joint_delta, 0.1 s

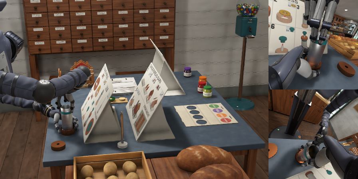R joints 76 0 -90 78 113 -84 -86, 372 110 949, 2 -1 -100, -95 32 -2, 45, tips 14 16 124, 24 77 125, 6 77 125, -9 40 61, -21 39 55. L joints -37 9 -7 122 45 -17 10, 366 105 843, 41 -71 -58, -91 -33 -24, 66, tips 16 -13 124, 21 -98 126, 3 -90 126, -13 -86 121, -26 -84 109. Torso joints 744. Camera 958 -1598 1731, -13 92 -36, 99 14 -1

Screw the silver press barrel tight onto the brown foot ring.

R491593497629431682784485t504537489i498480496m500480494r500500498l501501499 L501497502501500494503485t500473495i500501500m501517498r501507500l497501500 T499
